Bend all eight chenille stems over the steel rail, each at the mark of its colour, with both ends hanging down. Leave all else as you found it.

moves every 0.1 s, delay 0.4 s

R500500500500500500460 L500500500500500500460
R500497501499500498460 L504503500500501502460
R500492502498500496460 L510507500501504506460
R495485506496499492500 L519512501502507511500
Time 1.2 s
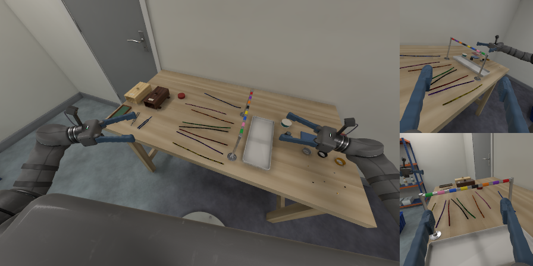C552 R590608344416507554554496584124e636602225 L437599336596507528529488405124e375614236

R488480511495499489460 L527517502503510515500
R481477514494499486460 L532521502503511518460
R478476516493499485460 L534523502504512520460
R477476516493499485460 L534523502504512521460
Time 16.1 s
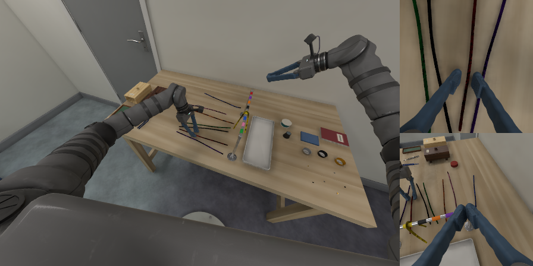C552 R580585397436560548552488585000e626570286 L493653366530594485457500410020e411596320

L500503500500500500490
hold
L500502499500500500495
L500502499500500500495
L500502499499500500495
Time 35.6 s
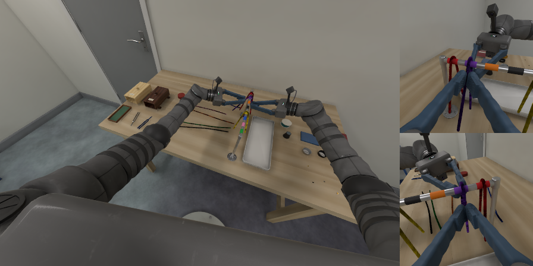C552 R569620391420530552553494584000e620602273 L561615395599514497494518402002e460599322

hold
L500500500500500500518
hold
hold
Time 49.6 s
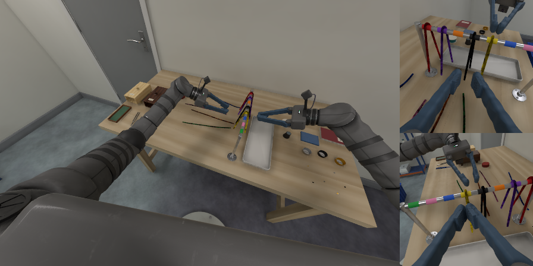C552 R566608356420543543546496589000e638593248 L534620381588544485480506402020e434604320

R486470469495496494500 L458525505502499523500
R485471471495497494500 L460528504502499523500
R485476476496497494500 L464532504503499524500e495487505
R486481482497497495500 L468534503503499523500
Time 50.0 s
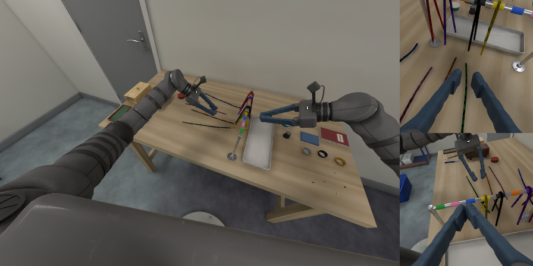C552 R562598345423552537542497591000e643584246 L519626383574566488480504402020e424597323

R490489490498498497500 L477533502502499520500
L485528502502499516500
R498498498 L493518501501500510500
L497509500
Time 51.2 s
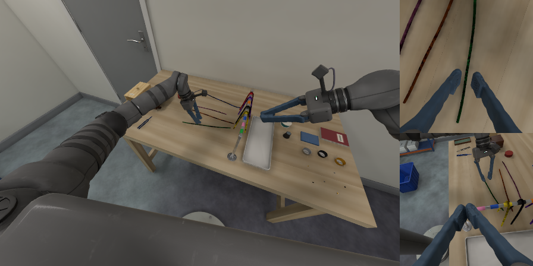C552 R554585332427562529537500593000e645576249 L499646386535594494481500402020e422589327

L500513500
L500509500
hold
hold
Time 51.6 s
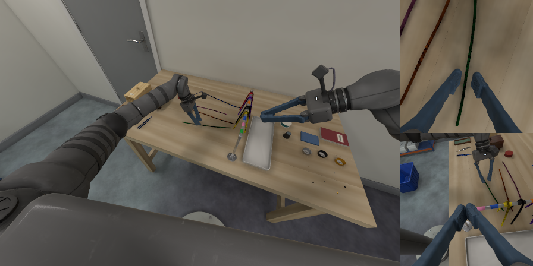C552 R554585333427561529537500593000e645576249 L499650386535594493481500402020e422591326

hold
L499503500500500500490
L499504500500500500490
L499504500500500500490
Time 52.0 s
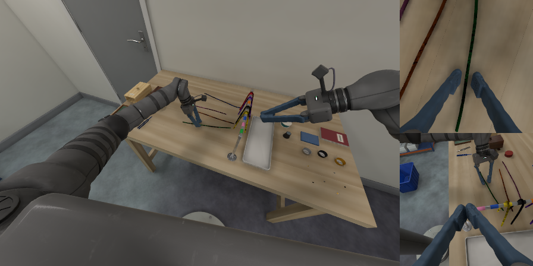C552 R554585333427561529537500593000e645576249 L499653386535594494481500402020e422592326

hold
hold
L500503500500500500491
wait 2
L500502500
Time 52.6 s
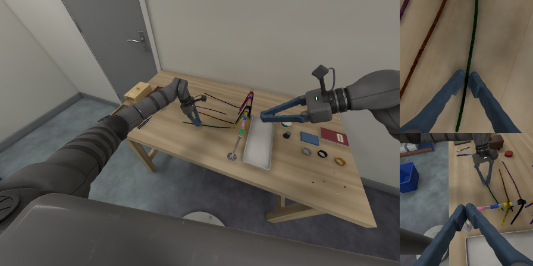C552 R554585333427561529537500593000e645576249 L498654386535594494481500402009e422593326

hold
hold
hold
hold
hold
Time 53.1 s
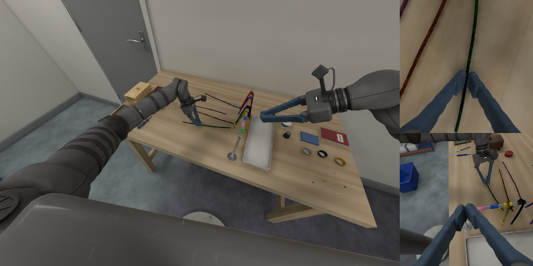C552 R554585333427561529537500593000e645576249 L498654386535594494481500402002e422593326

L499492499
L497482499
L494467497500501499500e488489502
L493456493501502499500e483486502
L492446488501504498500
L493440482502505497500
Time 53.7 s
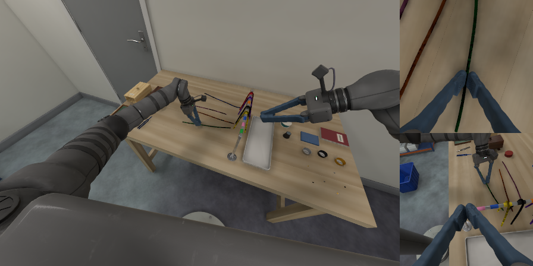C552 R554585333427561529537500593000e645576249 L498654386535594494481500402002e422593326

L493438477502506496500
L494439472502507496500
L496441468502507496500e476483497
L497443464502507496500e479485496
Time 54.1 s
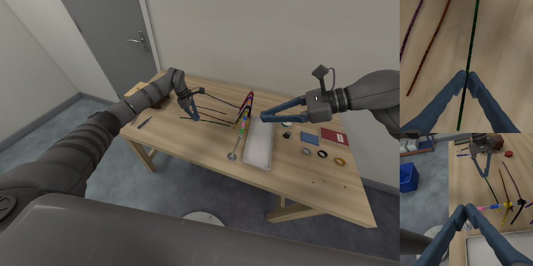C552 R554585332427561529537500593000e645576249 L496638383536593495479503402002e416588326

L499444460502507495500
L499447458502507496500
L500456461501506496500
L501466468501506497500
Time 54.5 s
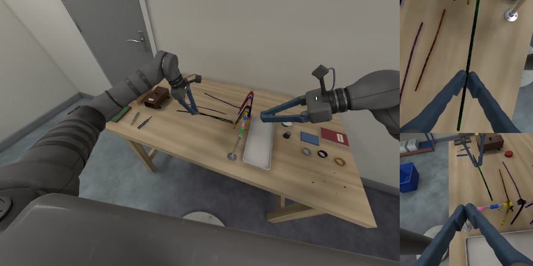C552 R554585333427561529537500593000e645576249 L494618374540592496472508404002e407581326

L501480480
L501490490
hold
hold
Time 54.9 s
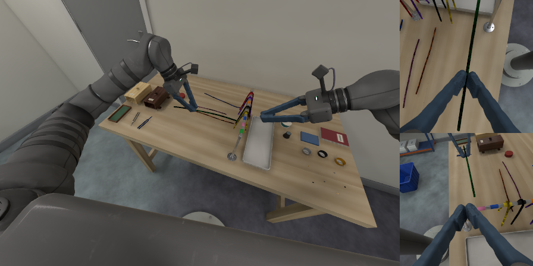C552 R554585333427561529537500593000e645576249 L494602362543590496466512407002e400577324

hold
hold
L512501496501500502500
L524501491502500504500
L541501485e535500516
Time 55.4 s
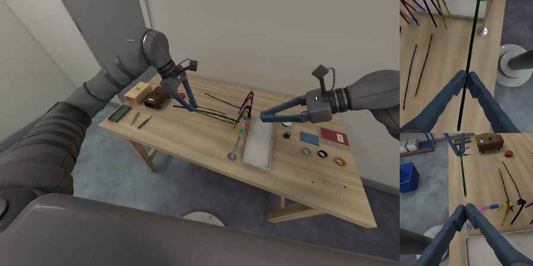C552 R554585332427561529537500593000e645576249 L494597357545589494464513408002e399575324

L550501481501500503500e542503517
L556505478e547507515
R500502500 L558509477e547509513
R499511501 L557514477e547513509
R499523501 L555519478
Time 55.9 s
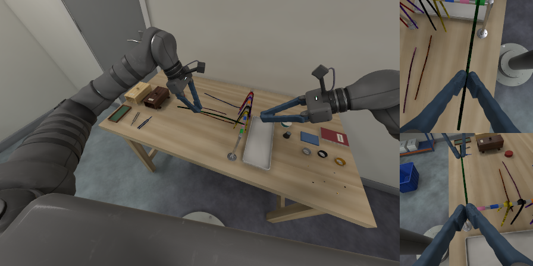C552 R554585332427562529537500593000e645576249 L501597354542591496463513408002e404575327

R498537502 L549523480
R497547501 L540524484500500498500
R497552501501500502500 L526519490498500493500
R498550501502500504500 L513513495496500488500
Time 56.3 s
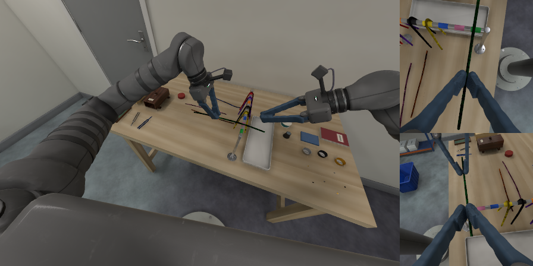C552 R554585333427562529537500593000e645576249 L517599348540591496463512408002e421577332

R499541501502500506500 L505509498494500483500
R498531501503500506500 L502507499492500480500e481546474
R496523502503501507500 L501507499491500478500e482549470
R494520502503501507500 L501507499491500477500e484548467
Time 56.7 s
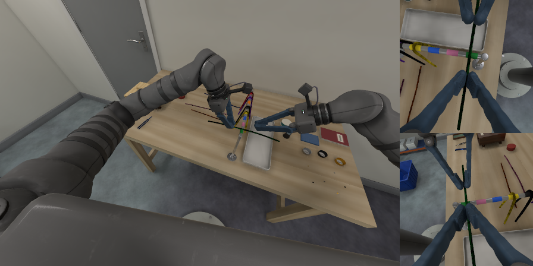C552 R553600333426561529537500593000e644581245 L534607341542591495463512408002e431583331

R491517503503500507500 L502507500491500477500e487545466
R490515504503500507500 L503507499492500478500e491542465
R490512504503500507500 L503506500492500478500
R490510504503500508500 L503506499491500478500
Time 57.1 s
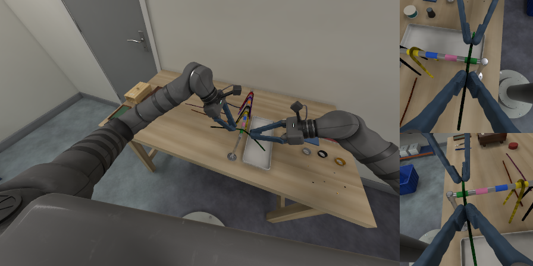C552 R553612334422555531537500593000e643587241 L536610340560579488465512407002e426597324

R490508504503500508500 L503505499491500477500
R489507505503500508500 L504505499491499477500
R489505505503501507500 L504505499491499478500
R488504504503500507500 L504504499491499478500
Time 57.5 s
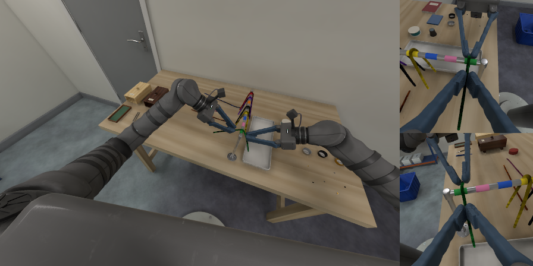C552 R550617335418547533537500593000e641593239 L536612340578559480468511406002e423611313

R490503504502500506500 L504504499492500481500
R491502504502500505500 L503503499494500484500e513519476
L502502499496500490500
R498500501 L501501499498500494500
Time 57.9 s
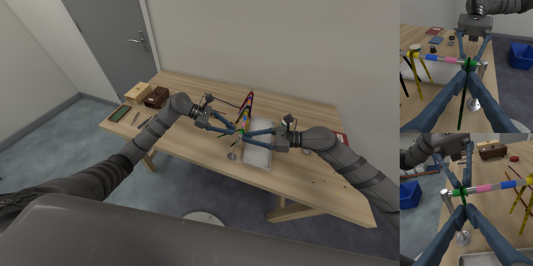C552 R546620336414538534537500593000e637599238 L537614340590535476471509405002e423622301

R506499498500500501500 L501501500499500495500
R513499494 L501501500498500494500
R523498490 L502501499497500493500
R528497488 L502501499497500493500
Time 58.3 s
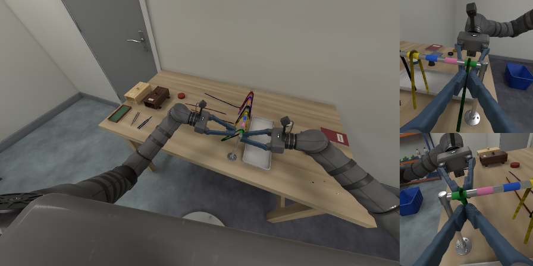C552 R543621337412532535537500593000e635603238 L538615339595515474472507404002e427629293

R523497491 L502500499498500494500
hold
hold
R501500500
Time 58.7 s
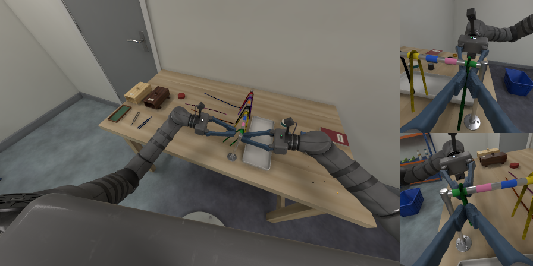C552 R547620336412531535537500593000e636601236 L539615339596508473473507404002e428630291

hold
hold
L500500500500500501518
hold
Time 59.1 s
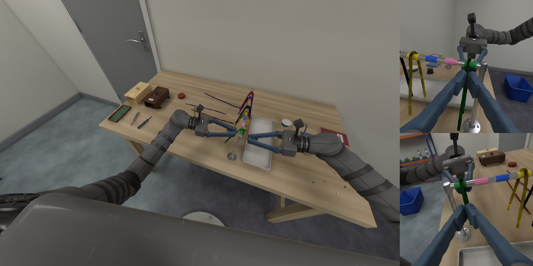C552 R552619334412531535537500593000e638599232 L539615339596502473473506404002e430631289

hold
hold
hold
hold
hold
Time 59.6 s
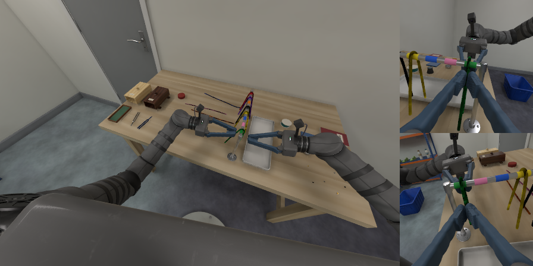C552 R552619334412531535537500593000e638599232 L539615339596503473473506404002e430631289

hold
hold
R506496503500501499500 L491501507500499503504
R513492508500501497500 L481503514500497508500
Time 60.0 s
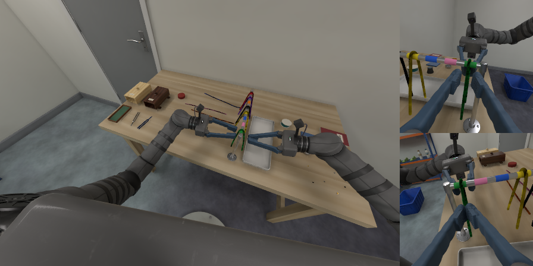C552 R552619334412531535537500593000e638599232 L539615339596503473473506404020e430631289

R518485516500502495500 L472506528501496514500
R520480523499503494500 L469508539501495518500
R519477529499503493500 L470511548501494520500
R519475532499503492500 L471513553501494521500e485469536
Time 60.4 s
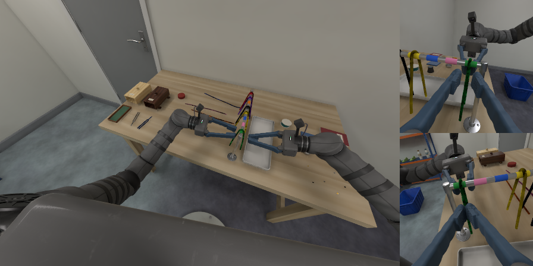C552 R553619334412531536537500593000e638598232 L538615340596505474474506404020e429631290

R517475533499503492500 L474514555502494522500
R516474533499504492500 L477515557502493522500
R515474534499504493500 L479516557502493522500
R515474534499504493500 L481518557502493522500
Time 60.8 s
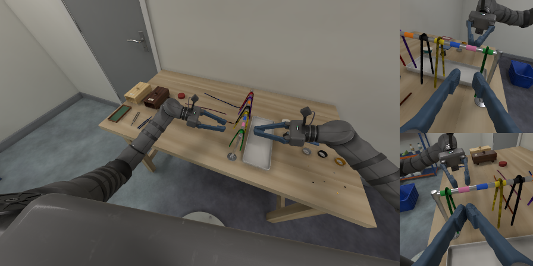C552 R560612342415538538540498592000e640594237 L528618353595524480479502402024e421624298

R515474534499504493500 L482519557502493522500
R514474534499504492500 L483521557502493522500
R513474535499504492500 L484523556502493522500e525462531
R512474535499503492500 L485525556502493522500
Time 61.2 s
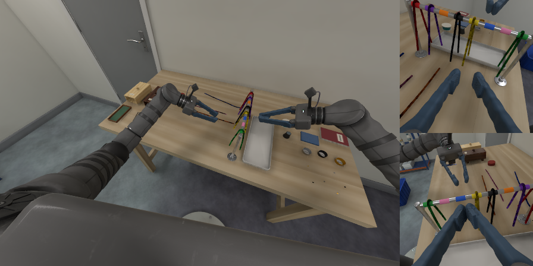C552 R565604353421546540543496590000e641589247 L520624372587547487486499401024e419613311

R511474535499503492500 L487529553502493523500
R510475535499503493500 L488532550502493522500
R506478531499503494500 L491533538502494520500
R503483525499503495500 L493531526502495516500
